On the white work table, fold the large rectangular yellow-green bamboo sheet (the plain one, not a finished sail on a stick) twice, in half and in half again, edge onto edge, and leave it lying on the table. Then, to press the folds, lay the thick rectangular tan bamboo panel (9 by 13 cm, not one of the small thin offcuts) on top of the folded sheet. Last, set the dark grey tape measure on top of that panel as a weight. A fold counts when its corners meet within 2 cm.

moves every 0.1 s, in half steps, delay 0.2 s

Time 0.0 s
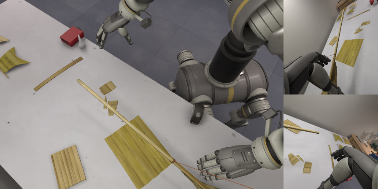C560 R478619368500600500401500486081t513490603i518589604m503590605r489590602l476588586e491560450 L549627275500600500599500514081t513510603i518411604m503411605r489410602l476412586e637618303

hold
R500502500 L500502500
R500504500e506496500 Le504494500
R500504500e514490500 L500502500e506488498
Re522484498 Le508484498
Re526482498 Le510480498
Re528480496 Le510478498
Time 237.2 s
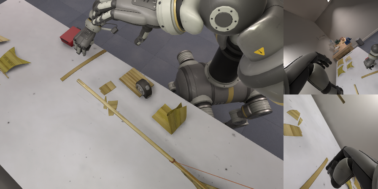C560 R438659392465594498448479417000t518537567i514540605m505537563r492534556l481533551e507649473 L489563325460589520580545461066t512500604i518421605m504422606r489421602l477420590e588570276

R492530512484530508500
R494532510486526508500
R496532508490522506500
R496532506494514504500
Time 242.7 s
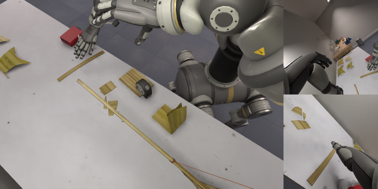C560 R446668404496600502430499429025t546587563i522620582m504629585r485622582l467600575e510649478 L489563325460589520580545461066t512500604i518421605m504422606r489421602l477420590e588570276

R506526468500534498500i500501499
R504528472498530500500i500499501
R504530478498524500500
R502530486500514500500i500499501
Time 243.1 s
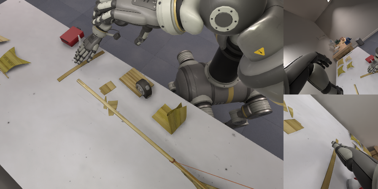C560 R447674398498600502415499448025t547587562i522621581m504629585r485622582l467601574e512654470 L489563325460589520580545461066t512500604i518421605m504422606r489421602l477420590e588570276

R502532494
R500530500
R500524500500500500500l500499501
R500514500l499501498
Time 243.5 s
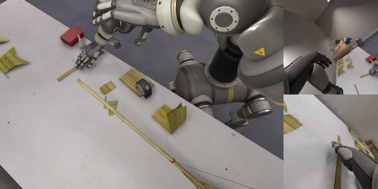C560 R447680396498600502413499451026t547587562i522621581m504630584r485622582l467602574e515657467 L490563325460589520580545461066t512500604i518421605m504422606r489421602l477420590e588570276

Rm500499502
R492506496m500496505
R486506492m500495506
R480504490m500496506
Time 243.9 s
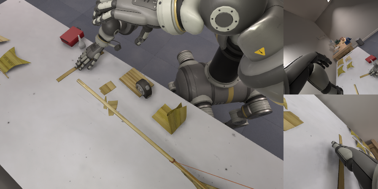C560 R447681396497600502412498452027t547587562i522621581m503633581r485622581l467601575e515657467 L490563325460589520580545461066t512500604i518421605m504422606r489421602l477420590e588570276

R476504490m501496505l500502497
R476504490m501495507
R482504490m501493508
R490504494m501493509
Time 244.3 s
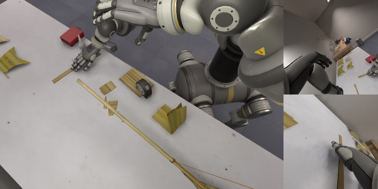C560 R441681393496600502412498452027t547587562i522621581m503632582r485622581l467601574e512656464 L490563325460589520580545461066t512500604i518421605m504422606r489421602l477420590e588570276

R496506498m501492509
hold
Rm501492508
hold
